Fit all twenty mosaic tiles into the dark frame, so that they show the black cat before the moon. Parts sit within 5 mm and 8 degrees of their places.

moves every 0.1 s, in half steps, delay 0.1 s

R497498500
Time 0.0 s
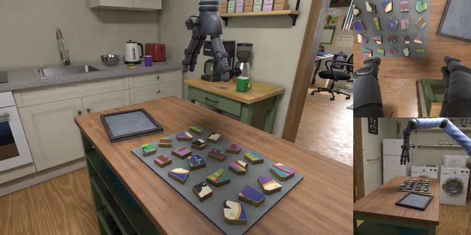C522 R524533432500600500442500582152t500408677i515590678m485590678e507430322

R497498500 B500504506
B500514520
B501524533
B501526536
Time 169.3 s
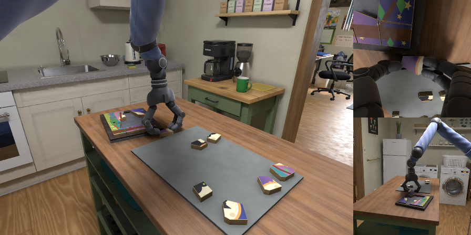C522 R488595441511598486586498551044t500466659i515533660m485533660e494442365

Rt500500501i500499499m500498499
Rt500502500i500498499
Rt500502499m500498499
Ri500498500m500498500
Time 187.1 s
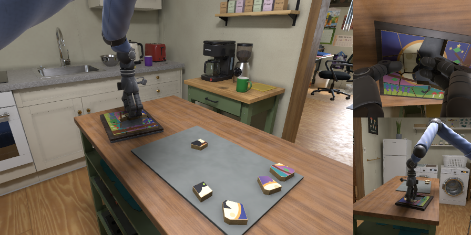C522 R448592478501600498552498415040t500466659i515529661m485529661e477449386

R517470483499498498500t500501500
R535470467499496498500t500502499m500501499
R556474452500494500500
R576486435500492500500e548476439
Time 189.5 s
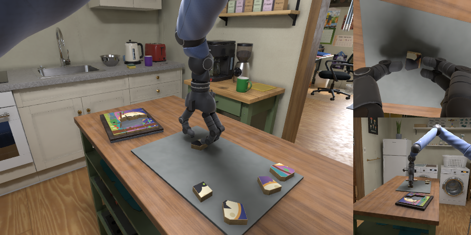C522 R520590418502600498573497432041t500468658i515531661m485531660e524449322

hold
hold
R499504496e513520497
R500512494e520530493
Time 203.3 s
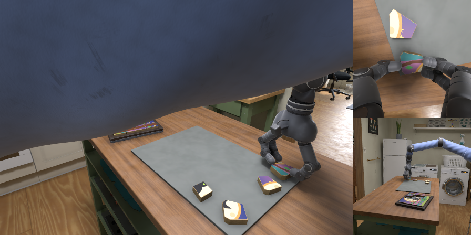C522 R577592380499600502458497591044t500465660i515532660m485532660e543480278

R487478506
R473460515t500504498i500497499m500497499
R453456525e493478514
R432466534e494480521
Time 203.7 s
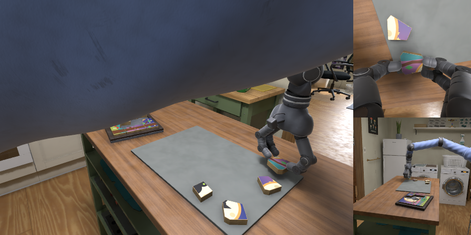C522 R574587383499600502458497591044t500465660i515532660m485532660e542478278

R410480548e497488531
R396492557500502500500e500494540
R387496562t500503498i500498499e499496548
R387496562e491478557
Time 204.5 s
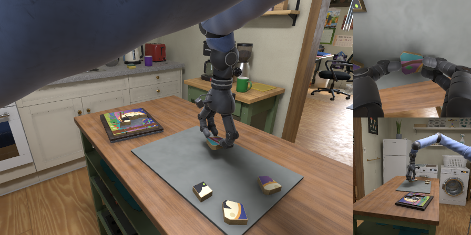C522 R529584407500600502459498591045t500465659i515532660m485532660e538467298

R389498561e487498574
R386496563500502503500e484500580
R389496561e481500582
R389498561e478500585
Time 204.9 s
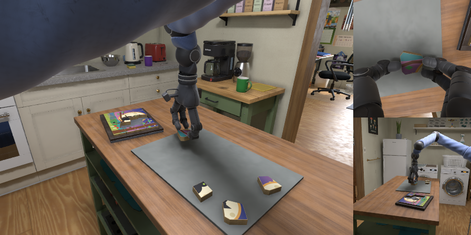C522 R505584420499600502460498592045t500465659i515532660m485532660e534465316

R386498560501502502500e473502586
R387498559e469502587
R387496559e463502589
R389498561e460504589
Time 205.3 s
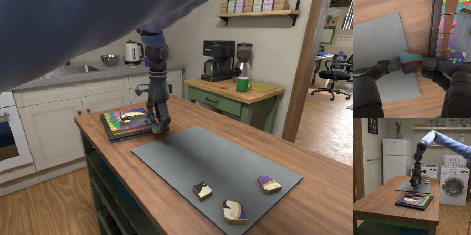C522 R481584433499600502461498592045t500465659i515532660m485532660e527464336

R386500560500502500500e454508594
R390500559e453508587
R405502552e457508573
R426502539e467510557
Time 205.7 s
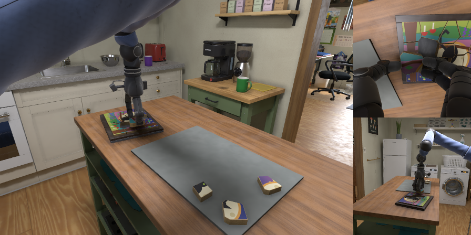C522 R457584447500600502462498593045t500465659i515532660m485532660e516464357

R448504526e480510538
R469506516501502502500e490510522
R484506506
R494506502
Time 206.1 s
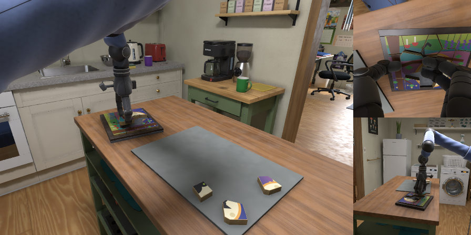C522 R448586452499600502463498593045t500465659i515532660m485532660e510465366

R497504500
R497502500
hold
hold
hold
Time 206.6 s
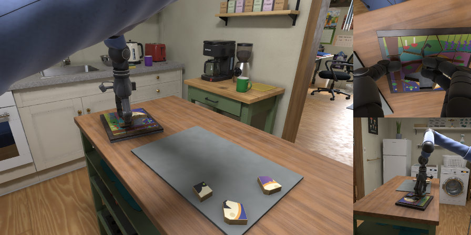C522 R448587452499600502463498593045t500465659i515532660m485532660e510466367

hold
hold
R498500501
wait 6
R498498501
R501500502
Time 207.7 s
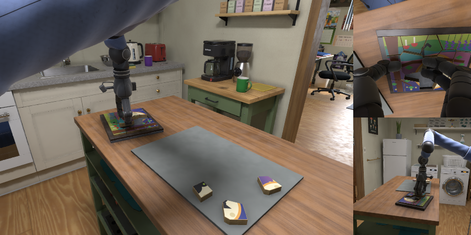C522 R448587452499600502463498593045t500465659i515532660m485532660e510466367

R501504502
R498506501
R497508500
R497510500
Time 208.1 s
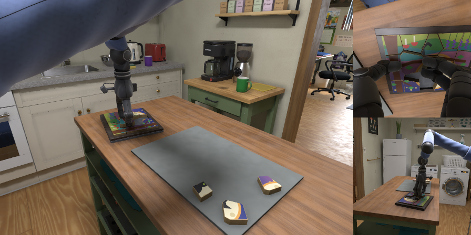C522 R448589452499600502463498593045t500465659i515532660m485532660e511467367

R497510500
R497508500
R496508498
R496508498
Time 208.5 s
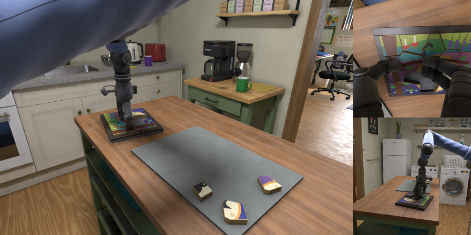C522 R448591452499600502463498593045t500465659i515532660m485532660e511468368

R497508500
R497506500t500502499i500499500
R497500500t500501500m500499500
R497496500t500499502i500501500m500501500
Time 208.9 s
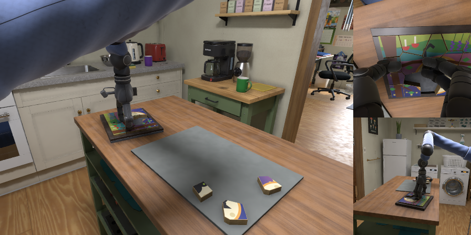C522 R448592452499600502463498593045t500465658i515532660m485532660e511470368

Rt500498504i500502500m500502500
R497496500i500503501m500503501
Rt500498503
hold
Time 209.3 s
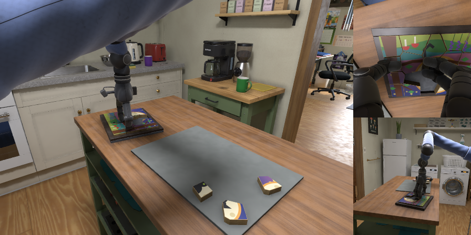C522 R448592452499600502463498593047t500464661i515534661m485534661e511469368

Rt500498501
Rt500497501
hold
R497498500t500497500
R497490500t500498498
R500482494t500501498
R507474486502498499500t500504498i500499499m500499499
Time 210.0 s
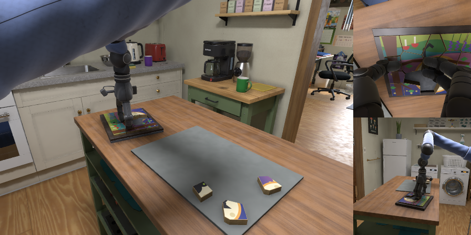C522 R448591452499600502463498593050t500462660i515535661m485535661e511469368

R519472470t500505499i500497499m500497499e517480464
R532476454500498500500t500501500i500501500m500500499e528482447
R546482434500496500500t500501499i500499499m500499499e541488428
R562490416500494500500t500501500i500498500m500499500e553496411
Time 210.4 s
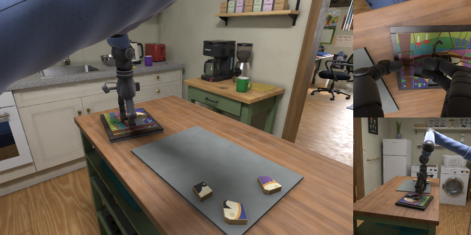C522 R454586444499600503461497592045t500466659i515534661m485534660e515465360

R570494406498494501500t500499501i500498499m500499500e555500401
R572498402497494500500t500501500m500499500e554502394
R567498403499494498500m500499500e549502390
R567498403499494498500e543504387
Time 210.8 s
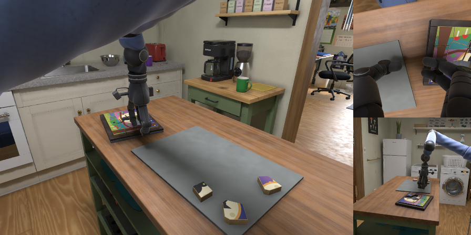C522 R472585420499600503457497590043t500466659i515532660m485532660e529464332

R570498404497492500500e539508385
R570498404497492500500e535510381
R572498402499494498500e530512378
R570498404499494498500e524516377
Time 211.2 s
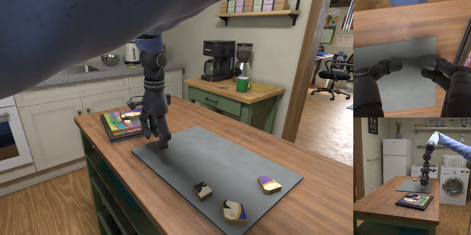C522 R485585402498600503452497588042t500467659i515532660m485532660e535465312

R572498402497494500500e519518374
R570498404497494500500e512520375
R570500404499494498500e506526374
R569500405499494498500e502530375
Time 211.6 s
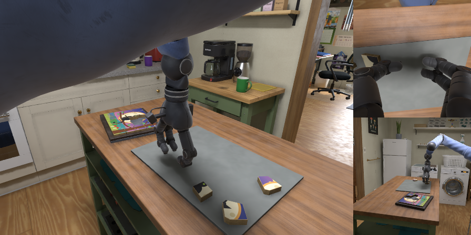C522 R502585380498600503448496585042t500467659i515532660m485532660e539468283

R564504412499494498500e498532386
R553508426e494530410
R538510446497498497500
R524510466
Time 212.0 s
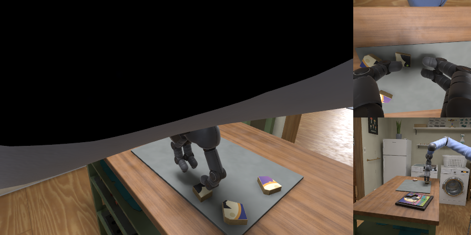C522 R515587362498600503445496583042t500467659i515532660m485532660e538474259

R511508482499498498500
R503508495
R499506498
R497502500
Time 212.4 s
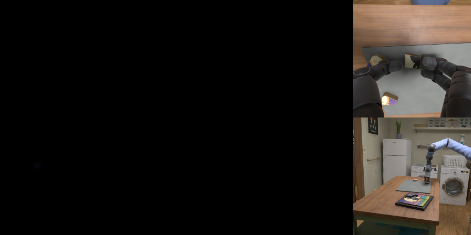C522 R518589359498600503444497583042t500467659i515532660m485532660e538478253

R497500500
hold
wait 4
R496496501
hold
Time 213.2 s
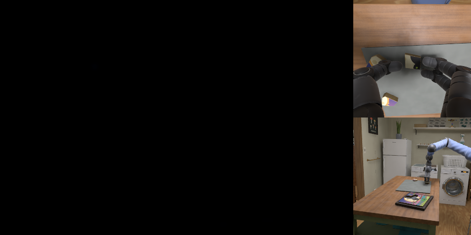C522 R518590358499600503444497583042t500467659i515532660m485532660e538478253

hold
hold
R501504504500498500500
R502512509
R500514506
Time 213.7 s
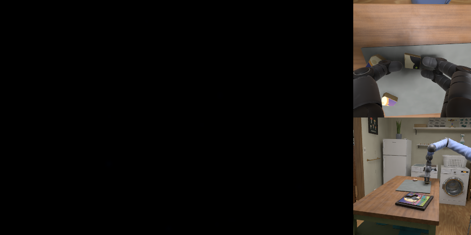C522 R518590359498600503444497583042t500467659i515532660m485532660e539478254

R498512501
R497508500
hold
hold
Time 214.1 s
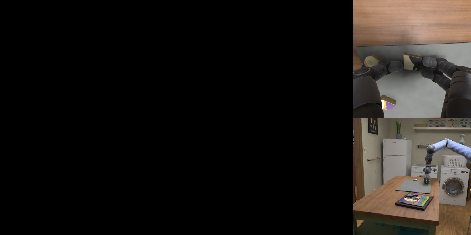C522 R518593360498600502443497582042t500467659i515532660m485532660e539480255

R497498500t500505500i500496500m500496500
Ri500490500m500490500
Rt500505500m500495500
Rt500503500i500495500m500495500
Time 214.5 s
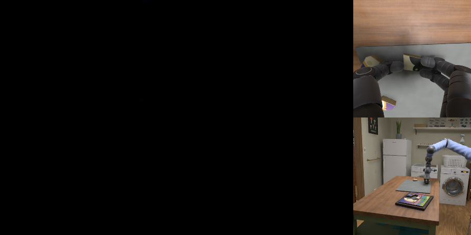C522 R518594359498600502443497582034t500470659i515527660m485527660e540480255

Rt500500499i500500499m500500499
Rt500502498i500498498m500498499
Rt500504497i500497498m500497498
hold
Rt500506498i500496499m500496499
hold
R496494501
R496490501i500495498
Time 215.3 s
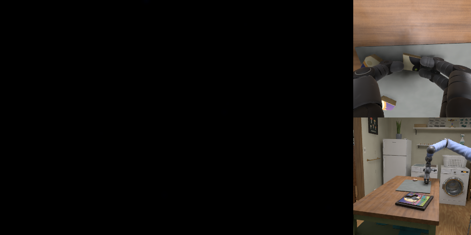C522 R518594359498600503443497582034t500470659i515527660m485527660e539480255

R498488501
hold
R497496500
hold
